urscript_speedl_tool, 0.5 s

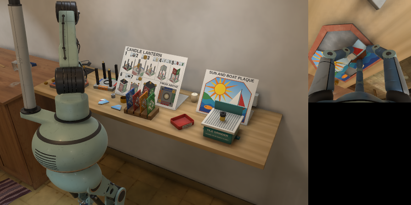R -508 803 1646, 0 100 0, -24 0 -97, 38, tips 0 -25 147, 24 13 147, -24 14 147. Base. Camera 848, -1 51 86, 100 2 0

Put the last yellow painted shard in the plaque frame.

speedl(in_tool([0.001, 0.005, 0.008, 0.00, 0.00, 0.00]), a=5)
rq_move(213)
set_thumb([0.000, 0.000, 0.000])
set_index([0.000, 0.000, 0.000])
set_middle([0.000, 0.000, 0.000])
set_base([0.000, 0.000, 0.000])
